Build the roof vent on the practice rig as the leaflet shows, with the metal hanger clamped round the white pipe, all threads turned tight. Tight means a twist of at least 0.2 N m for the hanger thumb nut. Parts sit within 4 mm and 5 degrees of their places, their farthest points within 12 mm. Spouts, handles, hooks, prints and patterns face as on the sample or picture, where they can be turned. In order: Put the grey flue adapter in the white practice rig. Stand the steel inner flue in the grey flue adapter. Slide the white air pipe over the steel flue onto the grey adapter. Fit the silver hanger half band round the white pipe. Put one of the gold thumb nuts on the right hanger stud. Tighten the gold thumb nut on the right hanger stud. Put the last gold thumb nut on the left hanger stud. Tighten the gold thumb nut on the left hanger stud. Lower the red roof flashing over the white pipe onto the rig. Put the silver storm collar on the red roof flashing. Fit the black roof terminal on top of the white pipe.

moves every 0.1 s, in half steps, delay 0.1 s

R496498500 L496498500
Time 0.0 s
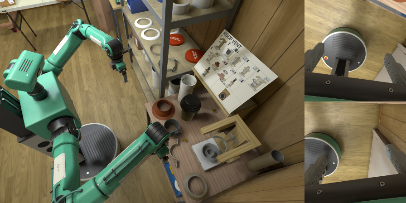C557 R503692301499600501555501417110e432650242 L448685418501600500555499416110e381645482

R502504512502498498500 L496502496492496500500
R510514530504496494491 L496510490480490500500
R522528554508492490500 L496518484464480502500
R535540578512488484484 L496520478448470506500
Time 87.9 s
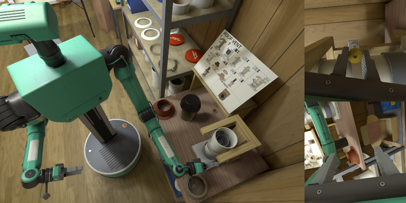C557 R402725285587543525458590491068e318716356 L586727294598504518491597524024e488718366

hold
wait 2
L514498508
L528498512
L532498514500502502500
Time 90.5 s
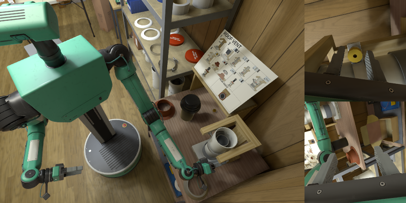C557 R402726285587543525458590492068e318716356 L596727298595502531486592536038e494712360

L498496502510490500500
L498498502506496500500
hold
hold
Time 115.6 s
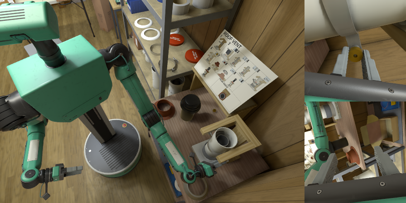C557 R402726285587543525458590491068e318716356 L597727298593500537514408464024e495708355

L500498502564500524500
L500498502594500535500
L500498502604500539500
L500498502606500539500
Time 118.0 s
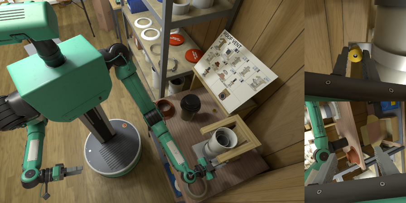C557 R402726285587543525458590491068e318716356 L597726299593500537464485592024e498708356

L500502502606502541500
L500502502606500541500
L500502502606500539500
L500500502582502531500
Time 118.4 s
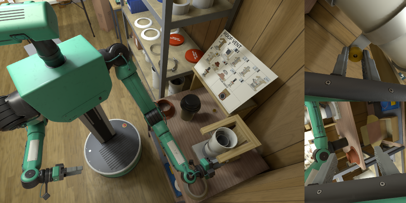C557 R402726285587543525458590492068e318716356 L597726298593500537483411543024e499707357

L500500502540500516500
hold
hold
L500500502496500500514
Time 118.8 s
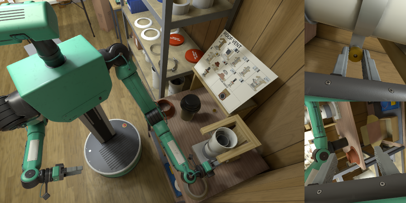C557 R402725285587543525458590491068e318716356 L597727298593500537497400508024e500707357

L500500502492500498500
L498498502484500494500
L498496502470500488500
L498498502444500478500
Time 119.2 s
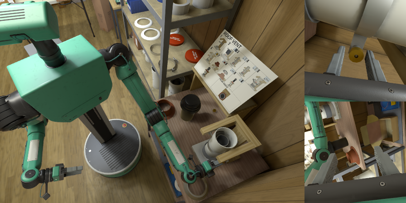C557 R403726285587543525458590492068e318716356 L597727298593500537495401514038e500707357

L498498502420500471500
L498498502408500467500
L500498502406500465500
L500498502406500465500
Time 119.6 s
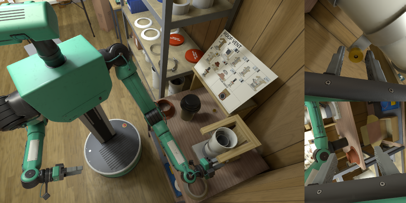C557 R402725285587543525458590491068e318716356 L597727299593501536477424560038e499708357

L498498502406500465500
L498496502406500465500
L500496502406500465500
L500498502406500465500
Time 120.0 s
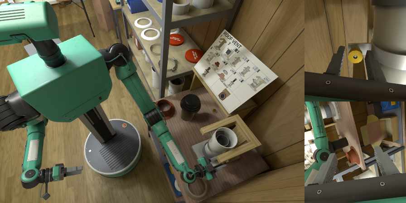C557 R402726285587543525458590492068e318716356 L597727299593500536464487593038e498708357

L498500502406498465500
L498498502406498467500e492500490
L500496502406500465500
L500498502406500465500
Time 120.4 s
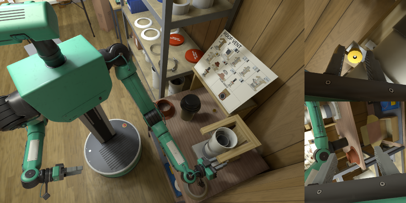C557 R403726285587543525458590492068e318716356 L597727299593500537470557576038e497708356

L498498502406500465500
L498498502406500465500
L498498502412500469500
L500498500444500480500
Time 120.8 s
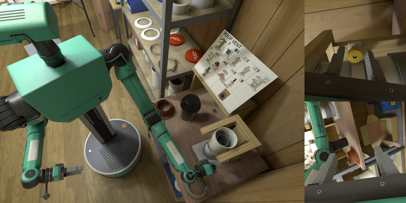C557 R402725285587543525458590491068e318716356 L597727299593500536492598521038e496708356

hold
L500498502498500498500
hold
hold
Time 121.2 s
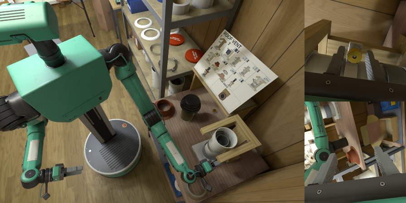C557 R402726285587543525458590492068e318716356 L597727299593500536502600496038e496708355

L498498502500500500474
hold
hold
hold
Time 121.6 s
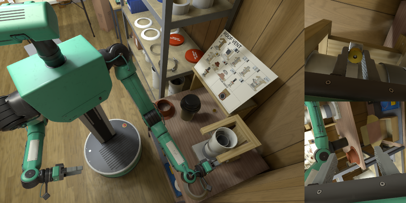C557 R402725285587543525458590491068e318716356 L597727299593500536502600496025e496708355

L498500502506500504500
L498500502538500516500
L498500502574500528500
L498500502592500535500
L498498502596500535500
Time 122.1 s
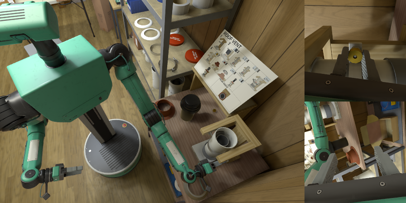C557 R402726285587543525458590492068e318716356 L597727299593500536491597523024e496708356

L498498502596500535500
L498498502596500535500
L498498502594500535500
L498498502590500533500
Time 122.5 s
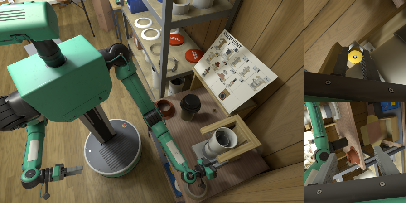C557 R403726285587543525458590491068e318716356 L597727299593500536469554579024e497708356

L500498502572500528500
L500498500552500520500
L500498500542500516500
L500498500540500514500e496498496
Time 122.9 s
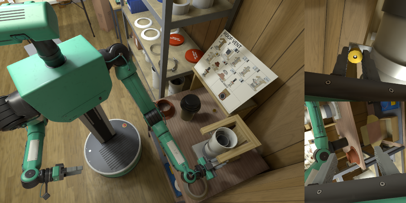C557 R402725286587543525458590491068e318716356 L597727299593500537463499593024e498708357

L500498500540502514500
L500498500538502514500
L500498502494500498500
hold
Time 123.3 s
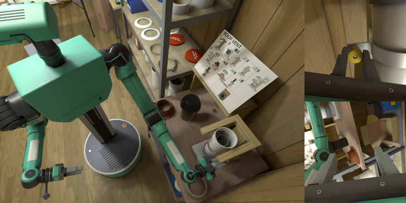C557 R402725285587543525458590492068e318716356 L597727299593500537465470589024e498708356

hold
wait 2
L500498500504500502500
L500498500512500504500
L500498500512500504500
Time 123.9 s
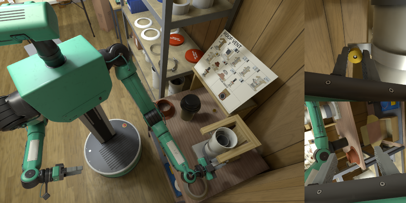C557 R402725285587543525458590491068e318716356 L597727299593500537464477591024e498708356

hold
hold
L500498502504502502514
hold
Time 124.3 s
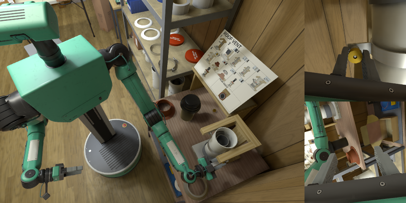C557 R402725286587543525458590491068e318716356 L597727299593500537464473590024e498708356

L498498502502500500500
hold
L496498500
L478498494
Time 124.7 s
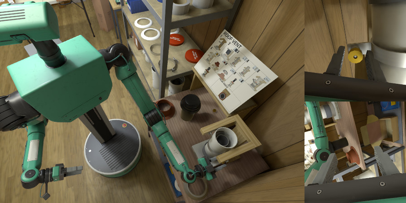C557 R402726285587543525458590492068e318716356 L597727299593500536465472589038e498708357

L456496486496500498500
L434486480476502490500
L422476481452504478500
L422464491438504472500
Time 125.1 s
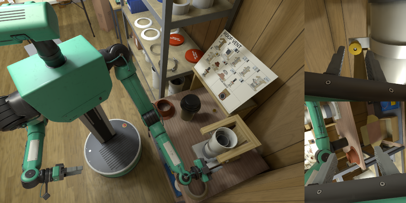C557 R403726285587543525458590492068e318716356 L589726296593500536465479591038e493711357

L430454506430504470500
L442446518426504470500
L454442530426506470500
L466438536428506470500
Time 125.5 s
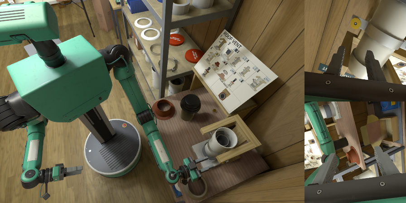C557 R402726285587543525458590492068e318716356 L574717296594497534469532589038e485718363

L474436540428506470500
L482434544426506472500
L488434548426506474500
L492432550424506474500
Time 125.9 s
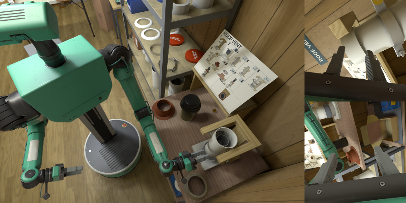C557 R402726285587543525458590492068e318716356 L568704303595494531485579560038e481722372

L496434552424506474500
L500440558426506476500
L500448564426506476503
L500458572424506478500
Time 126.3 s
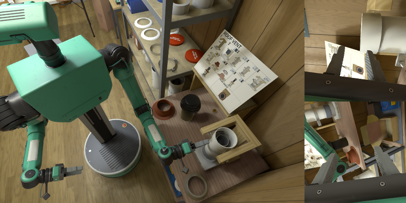C557 R402726285587543525458590492068e318716356 L567690314595493530504600509038e480725379

L503466578424506478500
L505480586422504481500
L507494592422504483505
L507508600422502485500
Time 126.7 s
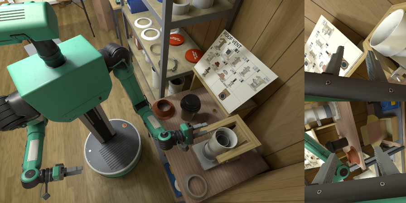C557 R402726285587543525458590492068e318716356 L567683330596495529519587454041e477728389

L509516606422502485500
L509524610422500487500e462510574
L511528612422498489500
L511530612422496491500
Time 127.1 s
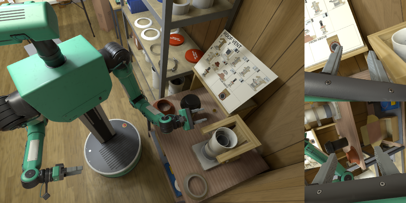C557 R402726286587543525458590492068e318716356 L569687352596500529525545414046e469730403

L511526604426494490500
L504516566454496494500
L500506524484498498500
hold
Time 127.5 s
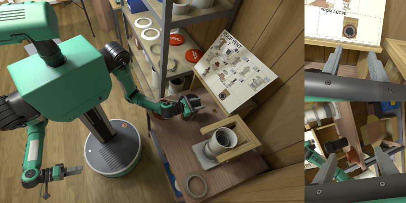C557 R402725286587543525458590491068e318716356 L571692372595508529529498404046e459731413

hold
L506510548468496496500
L513522596436492494500e462496528
L511528618422488497500e454496528
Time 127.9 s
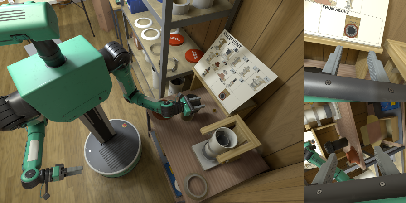C557 R403726285587543525458590492068e318716356 L572693376595509529530489405046e458731414

L507530616420484497500e456498514
L501534608422482499500
L495536602424480500500
L489538594424478504500
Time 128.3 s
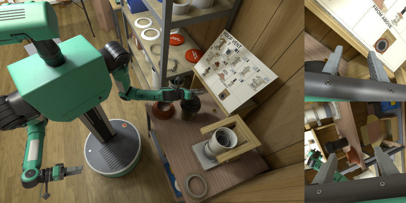C557 R402725286587543525458590491068e318716356 L573700400593524529538439431046e448730418

L485544586426474508500e480500482
L484550576428472512500
L488556568428472514500
L502570560428470512500
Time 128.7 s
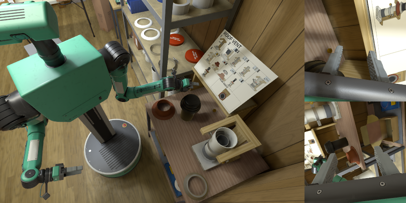C557 R402725286587543525458590491068e318716356 L571709418586544527550415480046e443731415

L520582554430468506500e524504462
L544592542436470498500e532504464
L564598532442476492500
L574596518448480488500
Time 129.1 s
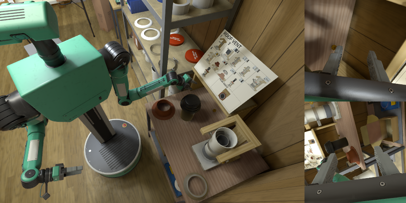C557 R402725286587543525458590491068e318716356 L575726430579559517551422535046e448731407

L576588508454486486500
L572576496462492488500
L568566488464496490500e546498510
L566560478464500492500
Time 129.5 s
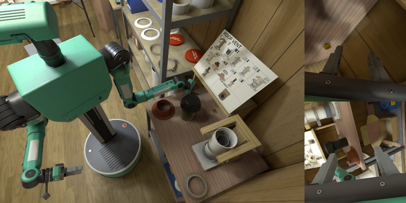C557 R403725286587543525458590491068e318716356 L589744432582557507540434564046e458732402

L566558464460506496500
L572556442452514504500
L575552422446522510500
L575536410446526518500
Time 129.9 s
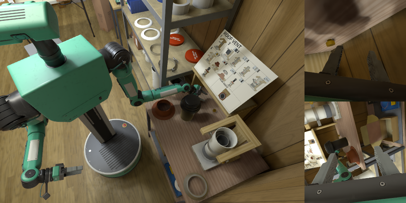C557 R402725286587543525458590491068e318716356 L606759424583553485541459581046e470730407

L565520414452528524500
L550502432466524522500
L530496456478516516500
L512494478490508510500
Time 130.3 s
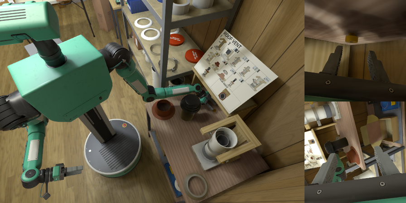C557 R403725286587543525458590491068e318716356 L620765407570553453559495581046e492723411

hold
L498496500
hold
L500500500
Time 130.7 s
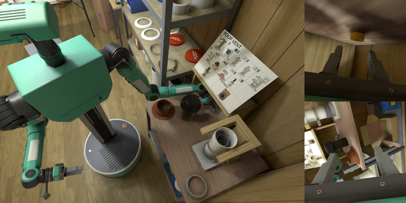C557 R403725286587543525458590491068e318716356 L622764405566554448561501579046e496721412

L500516498
L502530496
L500534496
L500526500
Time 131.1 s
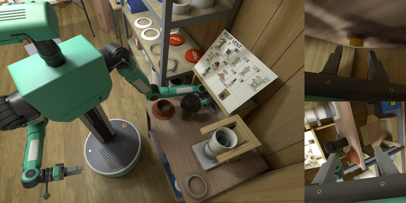C557 R403725286587543525458590491068e318716356 L623768404566554448561501579046e497721411

L498514502
hold
hold
L496496500500500500460
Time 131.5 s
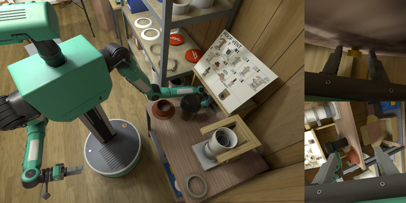C557 R403725286587543525458590491068e318716356 L623772404566554448561501579046e498720411

L496498500500500500460
L498498500500500498460
L498496500500500498475
L498496500500500500500
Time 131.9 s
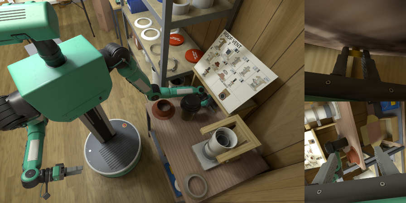C557 R403725286587543525458590491068e318716356 L623772404566554448561501579025e498720411

L498492500
L500484500
L498478500
L498476500
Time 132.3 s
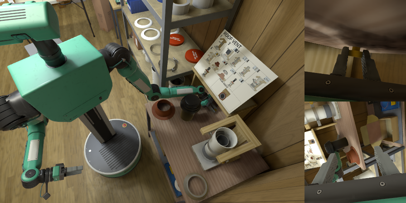C557 R403725286587543525458590491068e318716356 L623770404566554448561501579025e498721411

L498476500
L498478500
L498484500
hold
